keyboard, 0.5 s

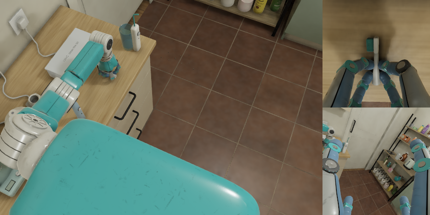R 458 666 264, -43 7 90, 87 29 40, 126, tips 0 -73 123, 72 0 123, 0 72 123, -72 0 123. L -221 1119 723, 1 100 -1, -37 1 93, 15, tips 0 13 123, 13 0 123, 0 -16 123, -15 0 123. Camera 1952, 0 89 45, 100 0 0

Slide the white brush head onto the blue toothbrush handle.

L> r30 s1 i5 e3 l2 x15
